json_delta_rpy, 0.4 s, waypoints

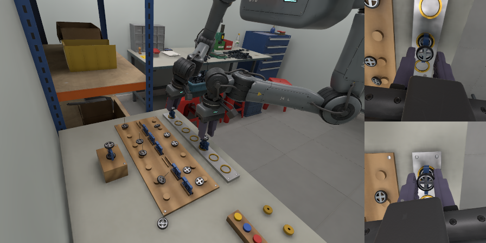R 286 -233 59, 5 -27 -96, -99 -14 -1, 28. L 287 26 74, 0 0 -100, -100 6 0, 32. Base. Camera 702 441 481, -49 -69 -53, -84 53 9

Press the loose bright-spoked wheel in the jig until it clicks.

{"right": {"position": {"x": -2.4, "y": -1.1, "z": -7.5}, "rotation": {"roll": -0.1, "pitch": 0.3, "yaw": 0.0}, "grip": 0.00}, "left": {"position": {"x": -0.8, "y": 0.4, "z": -0.4}, "rotation": {"roll": 0.0, "pitch": 0.1, "yaw": 0.0}, "grip": 0.00}, "base": {"forward": 0.0, "left": 0.1, "turn_left": 0.0}}
